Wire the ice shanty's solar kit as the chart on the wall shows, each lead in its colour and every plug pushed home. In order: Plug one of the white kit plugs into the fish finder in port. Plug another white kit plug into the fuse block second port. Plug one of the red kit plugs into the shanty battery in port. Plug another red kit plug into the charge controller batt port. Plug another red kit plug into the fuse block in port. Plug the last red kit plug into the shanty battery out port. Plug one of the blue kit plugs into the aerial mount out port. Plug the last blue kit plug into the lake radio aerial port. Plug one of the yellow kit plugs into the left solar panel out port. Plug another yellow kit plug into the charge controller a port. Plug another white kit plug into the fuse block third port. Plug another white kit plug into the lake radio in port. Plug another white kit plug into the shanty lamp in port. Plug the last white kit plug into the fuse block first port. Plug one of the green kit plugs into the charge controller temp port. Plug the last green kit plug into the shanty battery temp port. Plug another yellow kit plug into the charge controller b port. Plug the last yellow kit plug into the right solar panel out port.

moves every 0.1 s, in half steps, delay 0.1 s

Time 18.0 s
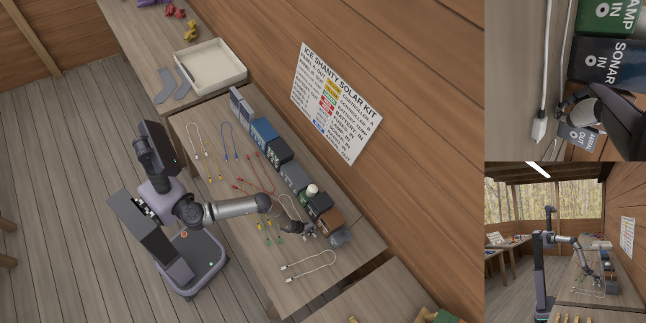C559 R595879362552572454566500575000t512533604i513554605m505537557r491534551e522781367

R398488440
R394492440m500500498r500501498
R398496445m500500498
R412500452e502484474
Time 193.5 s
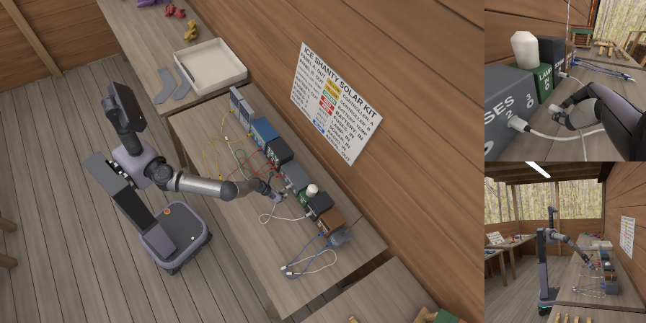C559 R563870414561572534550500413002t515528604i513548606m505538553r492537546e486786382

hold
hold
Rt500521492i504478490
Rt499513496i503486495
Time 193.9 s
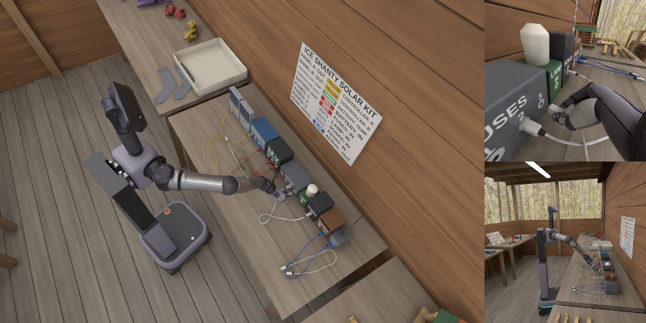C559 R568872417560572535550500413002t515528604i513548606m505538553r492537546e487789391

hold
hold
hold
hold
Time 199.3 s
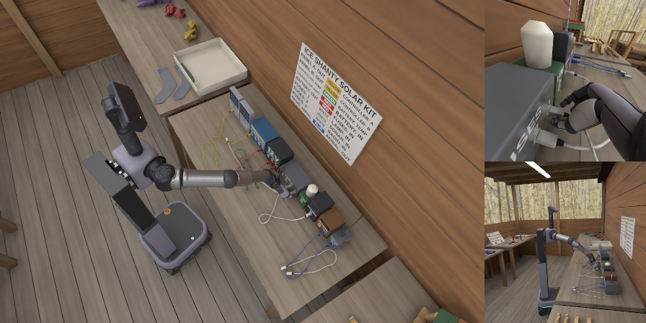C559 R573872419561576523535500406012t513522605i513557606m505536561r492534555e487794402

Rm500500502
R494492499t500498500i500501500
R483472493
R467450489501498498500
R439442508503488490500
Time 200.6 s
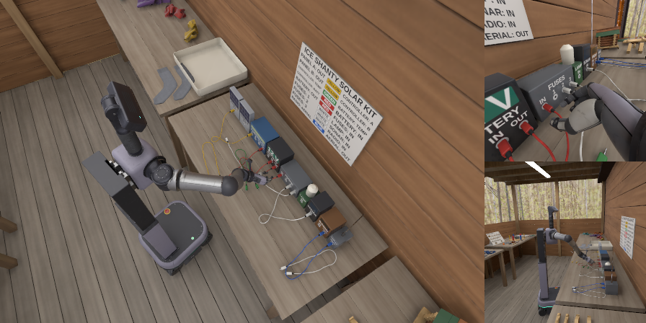C559 R537862449555550567578499437015t512520605i513558606m505537562r492534555e487785389

R379502626513426493500
R380500627501426498500
R380502627490426502500e502490542
R382500627480428503500
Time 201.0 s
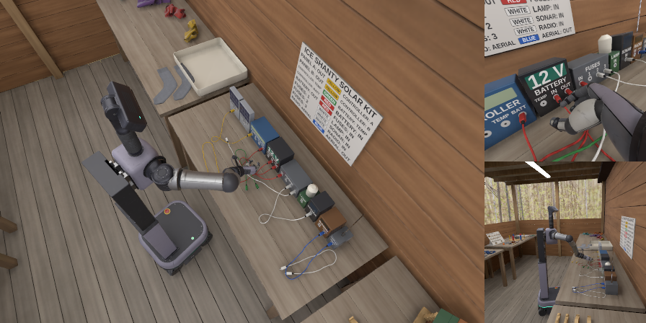C559 R517863469524546585596500473015t512520605i513558606m505537562r492534555e488785395

R381500629473430504500
R380500631468434501500
R381504629464438499500
R389512622466446496500
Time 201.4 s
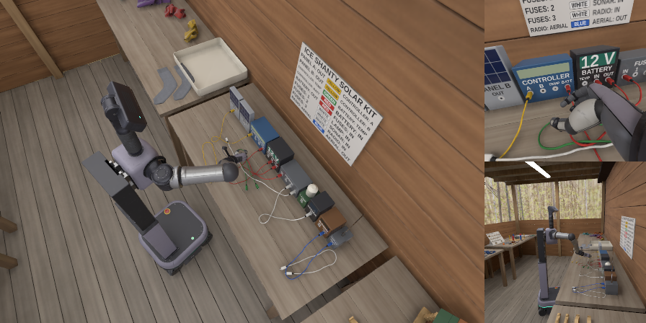C559 R500863488496558581600500506015t512520605i513558606m505537562r492534555e487782404

R401522613469456495500
R421536596478468495500
R445542577486480497500
R466536550492488498500
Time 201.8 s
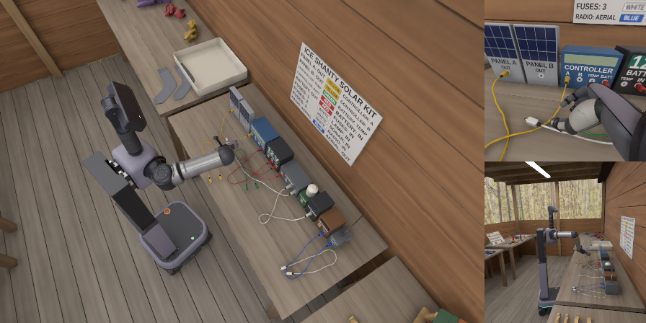C559 R485868505479570568596500529015t512520605i513558606m505537562r492534555e483779423

hold
R493506510498498499500
R496500503
hold
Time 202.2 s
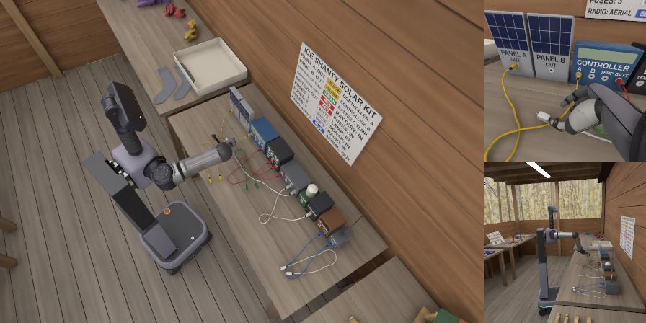C559 R482872509477572566595500532015t512520605i513558606m505537562r492534555e480782429

hold
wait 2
R492508516t500502500i500499500
R486518531t500507499i500494499
R480532542t500503500i500497500
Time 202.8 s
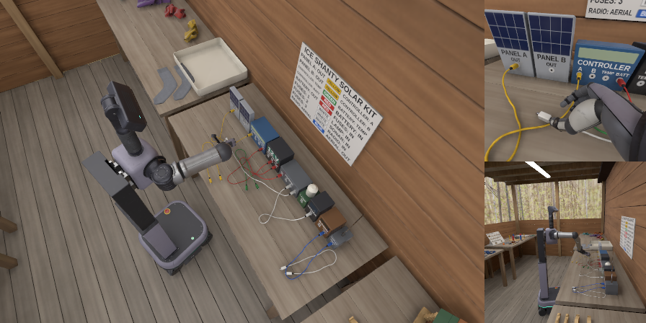C559 R481872511478572566595500532014t512521605i513557606m505537562r492534555e479782430

R480540542500502500500t501507498i501493498
R484544530t500499500i500501500
R492540516t500499500
R494528506i499503501
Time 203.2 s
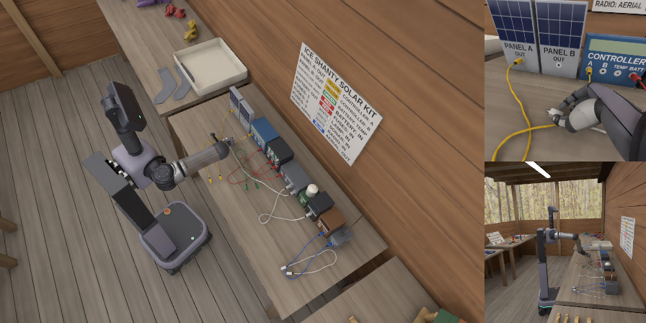C559 R479879517478572566595500532007t513526604i513553605m505537562r492534555e476788436

R497514501t500502500i500498500
Rt500504500i500496500
Ri500496500
R499502502t499504500i500496500
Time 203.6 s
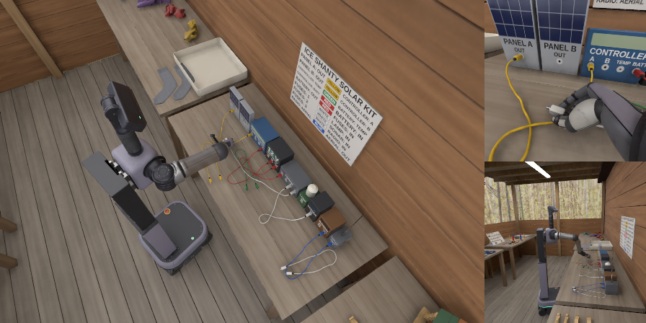C559 R479881517478572566595500532006t513526604i513552605m505537562r492534555e475792437

Rt499504500i500497500
Rt499505500i500501500
Rt500507498i501493498
Rt501517494i503482494m500500498r500500498
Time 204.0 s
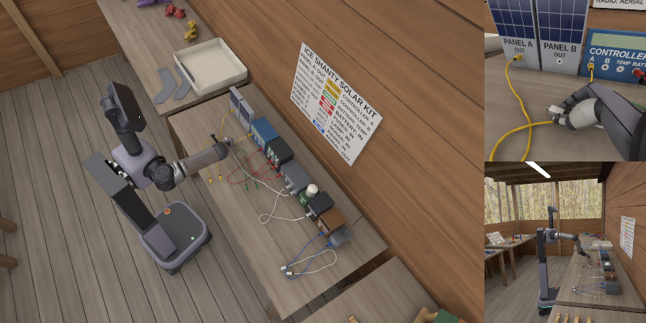C559 R479881517478572566595500532004t514527605i513551606m505537562r492534555e475792437

Rt502526488i505473488m500500497
Rt502528487i505473486r500500498
R499498502t502528487m500500497r500500498
R500478500t502528487i505473486r500500498
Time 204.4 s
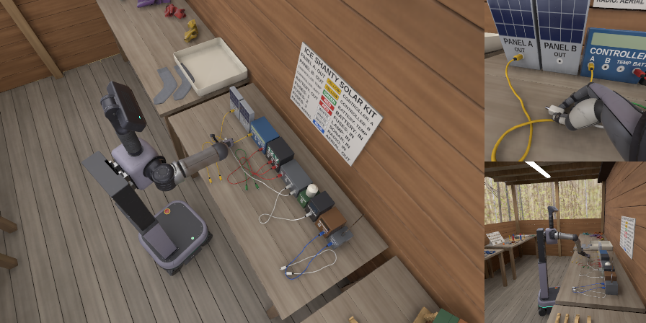C559 R479881517478572566595500532002t514528605i514549605m505537559r492534553e475792437

R500454500m500500497r500500498
R500432500r500500498
R498426499
R497444501t503528487m500500498r500500498
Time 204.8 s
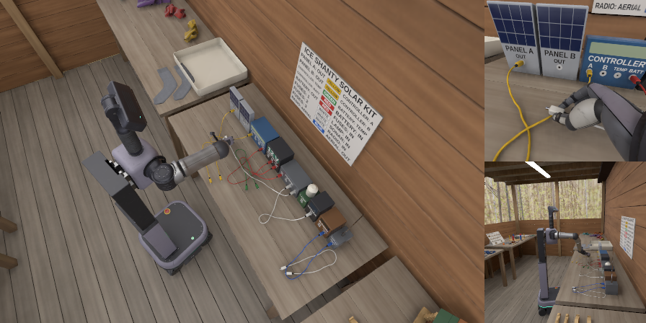C559 R479875517478572566595500532002t513529604i514549606m505537556r492534551e476787436

R497468501
R497486501m500500498r500501498
hold
hold
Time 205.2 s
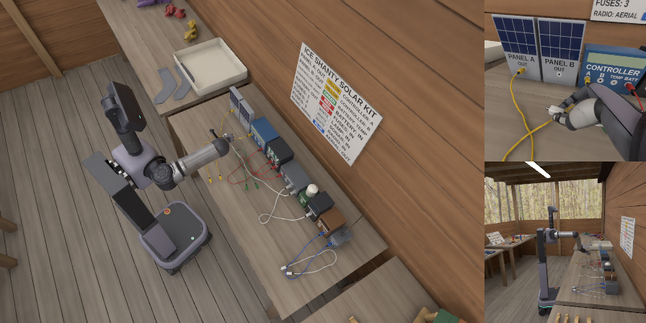C559 R479869517478572566595500532002t513529604i514549606m506537554r492535548e476781436

Rm500501498r500501499
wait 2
R503480486500506500500
R512464470500514500500
R526462434500530500500
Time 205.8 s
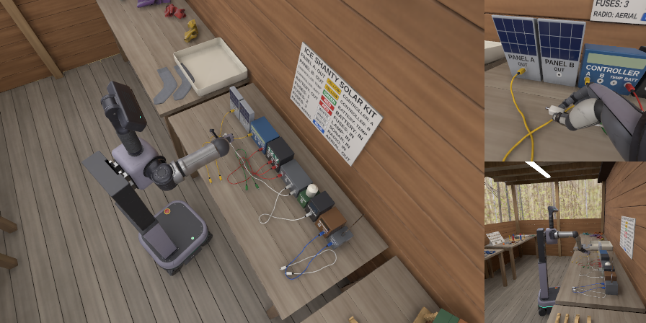C559 R479868516479572566595500530002t513529604i514549606m506538552r492536547e477778434

R541474402500550500500
R552488373500570500500e524484451
R559494359500586500500e525498450
R560496353500596500500
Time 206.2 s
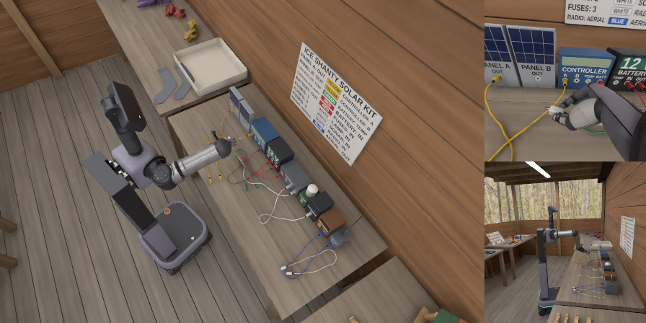C559 R487864501498572570600501503002t513529604i514549606m506538552r492536547e480775427

R560496353498600499500
R561498351498602499500
R562498354498600499500
R561498360498592499500
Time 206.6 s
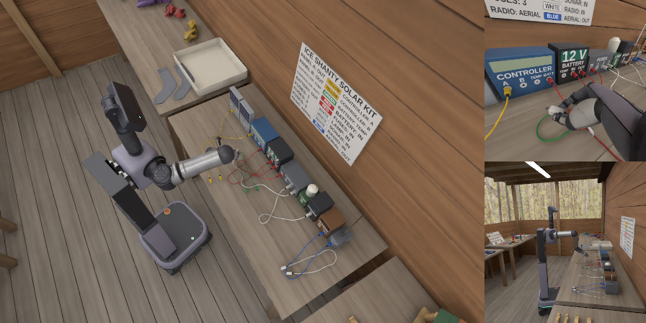C559 R498863477534572561587501451002t513529604i514549606m506538552r492536547e483776420

R556498369498580499500
R549502388498564499500
R539506410498548499500
R527504442498530499500
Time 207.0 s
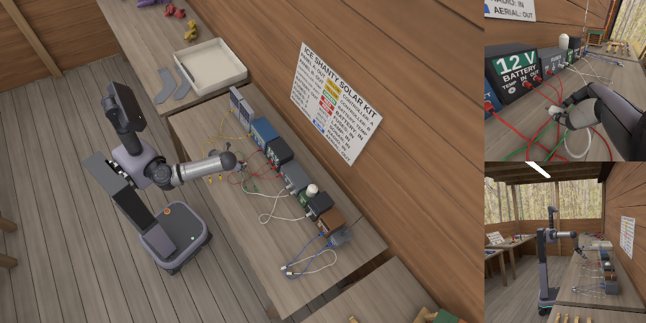C559 R507863458554572543562501421002t513529604i514549606m506538552r492536547e485777414

hold
R504500488
hold
hold
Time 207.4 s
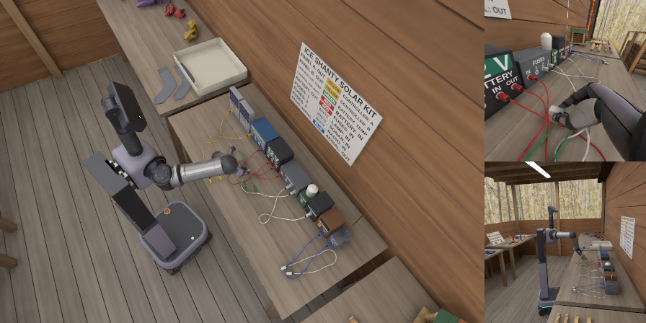C559 R511864451560572535551500414002t513529604i514549606m506538552r492536547e486778411

hold
B500498500
B498492500
B496483500
B495474500
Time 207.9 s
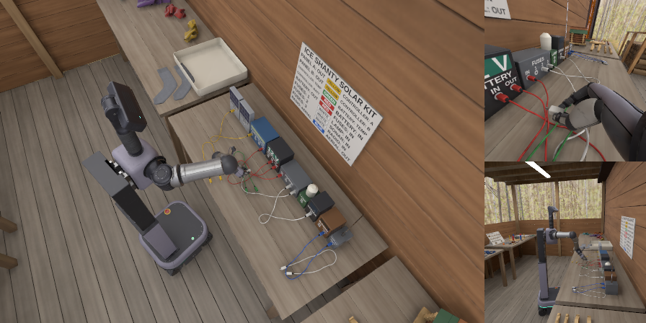C559 R511864450560572535551500414002t513529604i514549606m506538552r492536547e487778410

B493465500
B491458500
B490451501
B489445501
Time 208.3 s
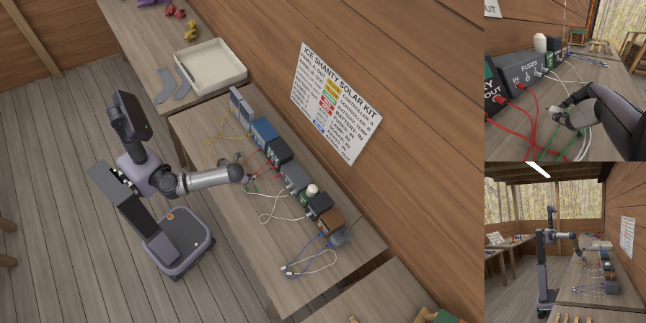C559 R521864436560572535551500414002t513529604i514549606m506538552r492536547e498778393

B488440500
B487437500
B486434500
B486432500
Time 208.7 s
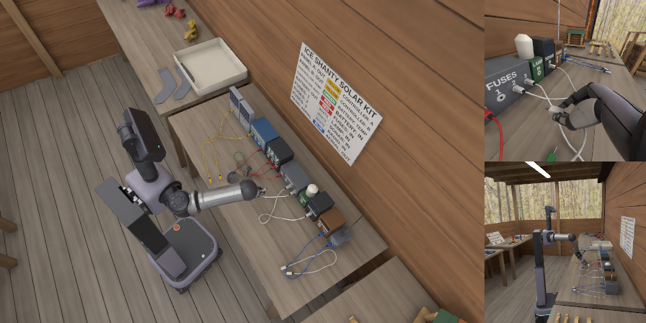C559 R536864413560572535551500414002t513529604i514549606m506538552r492536547e514778370

B486432501
B486434501
B486436500
B487439500
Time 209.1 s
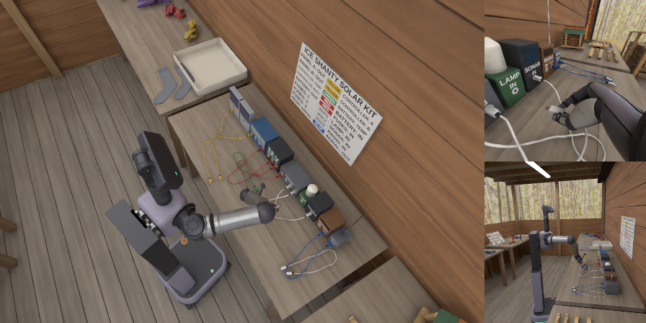C559 R551864391559572536551500414002t513529604i514549606m506538552r492536547e527778352

B489443500
B490449500
B491456501
B492464501
